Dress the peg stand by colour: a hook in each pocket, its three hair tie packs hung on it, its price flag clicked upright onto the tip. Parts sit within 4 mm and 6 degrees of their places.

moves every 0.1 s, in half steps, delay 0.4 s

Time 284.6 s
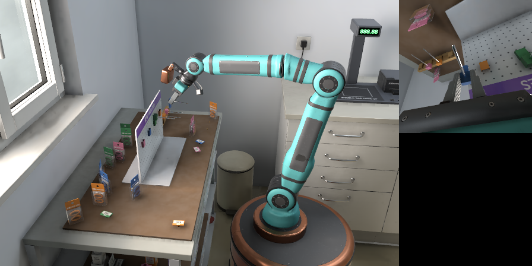C529 R467684665448583519468501405021

R480506353493486497500
R483518371491488494500
R488522392491492494500
R492518422493494493500
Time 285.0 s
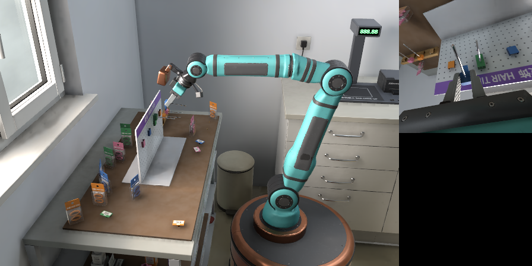C529 R464676640443580518477505403021

R495512446495496495500
R497508470
hold
hold
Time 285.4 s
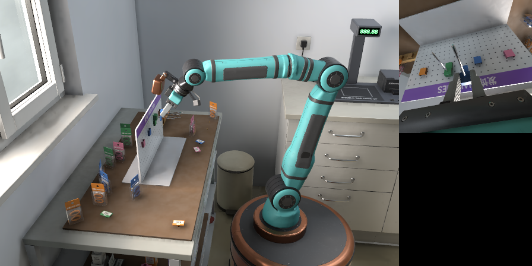C529 R461678617443582511484502401021

R502498500
hold
hold
R486500502
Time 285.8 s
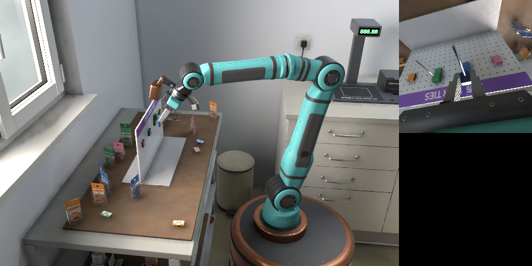C529 R460680610445583508486501401021

R468502505
R451504507
R447506510498500500500
R453506509
R465506507
R480512503
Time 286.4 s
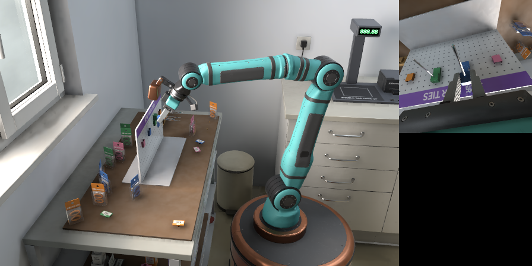C529 R458680610445583508486500401021

R492518501
R500526500
R502530500
R504532499
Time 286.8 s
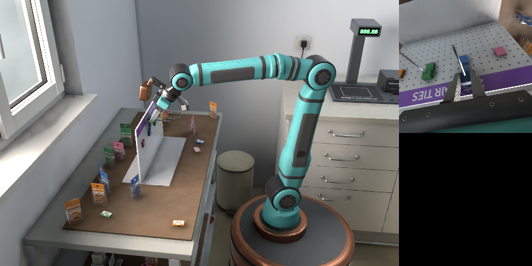C529 R449681612445583507486499401021

R504528499
R504518499
hold
hold
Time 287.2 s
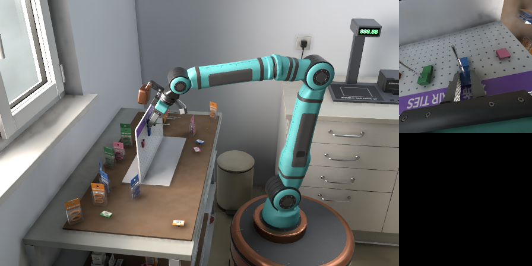C529 R448686612445583508486500401021

hold
R504498499500500500521
hold
hold
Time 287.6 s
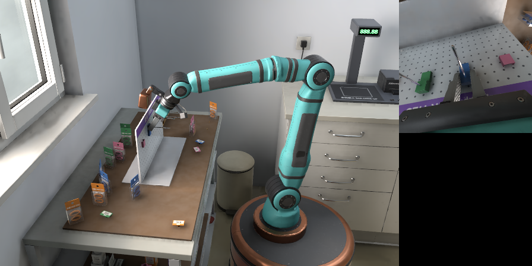C529 R448689612445583508486500401021

hold
hold
hold
R510484501
R522468499
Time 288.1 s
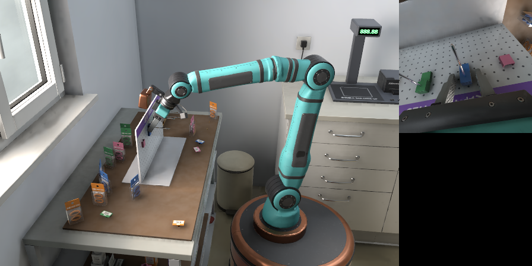C529 R449689612445583508486500401042

R536446501
R548434509
R550442539496500501500
R547458572494502503500
R539480612492506503500
R535498638491510505500
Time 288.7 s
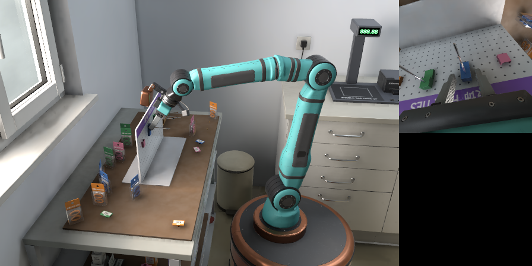C529 R451685612445583508486500401042

R530514653491514505500
R527526658492516503500
R524536658494516501500
R522544657494516499500
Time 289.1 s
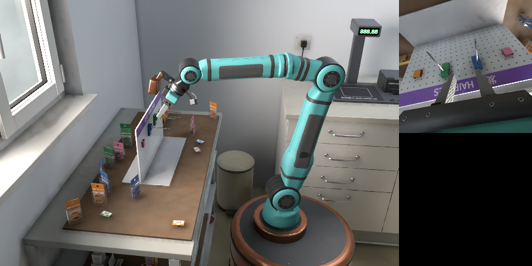C529 R459678622444583506485497401042

R519552656494516499500
R515558653495514497500
R506570650500508492500
R496578644505500488500
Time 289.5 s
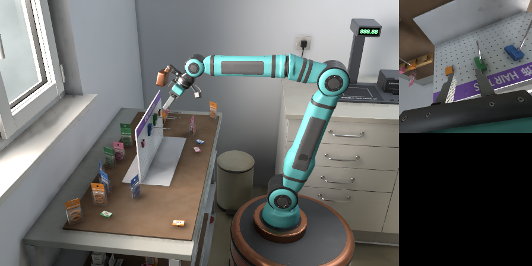C529 R463680644443582505478491403042

R485586635508490485500
R478586622512482484500
R475580604512478484500
R477568583511478487500
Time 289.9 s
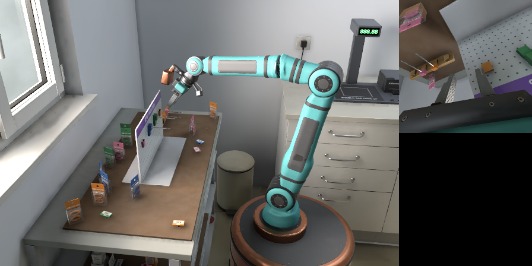C529 R466691674445583507470487405042

R483548559508484490500
R489532539507488493500
R496516521
hold
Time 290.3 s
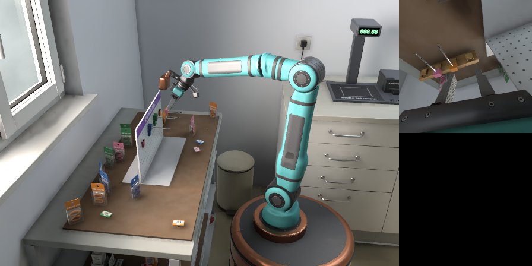C529 R462706695452587506477494403042

hold
hold
hold
hold
